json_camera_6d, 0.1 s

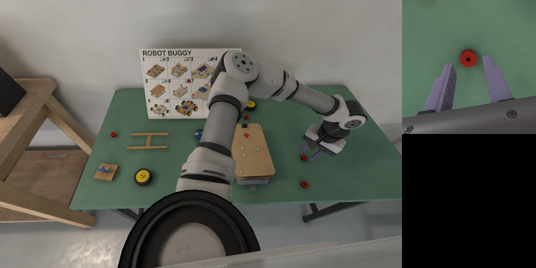R 419 75 670, 0 58 82, -72 -56 40, 34. Base. Head -7 54. Camera 634, 0 -58 -81
{"arm": {"position": [0.419, 0.075, 0.670], "rotation": [-0.691, 0.592, -0.415, -0.723, -0.562, 0.402], "gripper": 0.034}, "base": [0.000, 0.000, 0.000], "head": [-0.128, 0.948]}

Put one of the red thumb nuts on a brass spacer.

{"arm": {"position": [0.419, 0.085, 0.684], "rotation": [-0.686, 0.596, -0.418, -0.727, -0.558, 0.399], "gripper": 0.034}, "base": [0.000, 0.000, 0.000], "head": [-0.128, 0.948]}
